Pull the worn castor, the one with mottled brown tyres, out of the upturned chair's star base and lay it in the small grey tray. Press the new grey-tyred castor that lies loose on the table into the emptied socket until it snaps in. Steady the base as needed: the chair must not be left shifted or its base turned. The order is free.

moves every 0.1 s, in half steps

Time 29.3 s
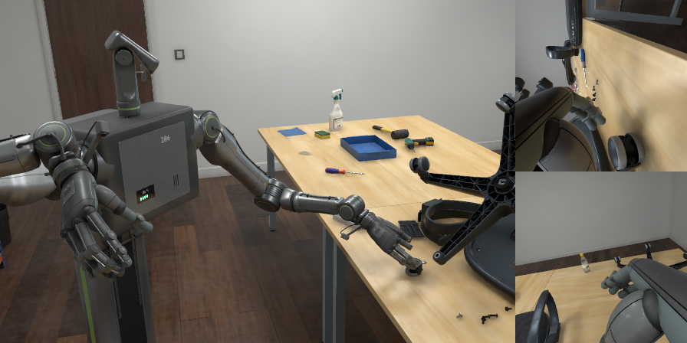C519 R440603462571570494490501400114t518487647i525624648m505625649r485625645l467623622e321581478 L615723658577562513483500599079t518493648i529397649m508395649r488452579l474453571e501688724

L524558505t500495500i500505500m500505500
L514548504t500495500i500505500m500505500
L506528503t500495500i500505500m500505500
L500514502t500496500i500505500m500505500
Lt500496500i500505500m500505500
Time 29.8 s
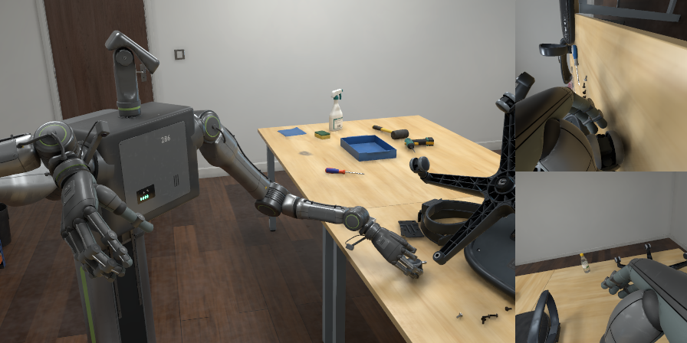C519 R440603462571570494490501400114t518487647i525624648m505625649r485625645l467623622e321581478 L619732659577562513483500599064t518486648i528405649m508403649r488452579l474453571e502690719

Lt500496500i500505500m500506500
Lt500496500i500505500m500506500
Lt500496500i500505500m500506500
Lt500501500i500505500m500500499
Li500505500m500500499
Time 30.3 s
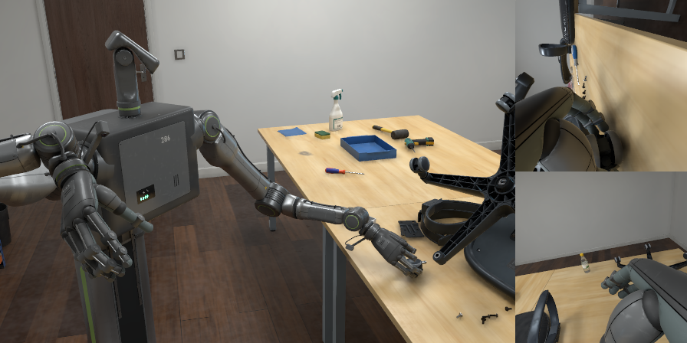C519 R440603462571570494490501400114t518487647i525624648m505625649r485625645l467623622e321581478 L619732659577562513483500599055t518484648i528413649m508408650r488452579l474453571e502690719

Li500505500
Lt500495500i500501500m500502500
Lt501488499i499503499m500505499r500500498l501500498
Lt501481498i499506499m500508499r500500496l501500497
Lt501481497i499508498m500508498
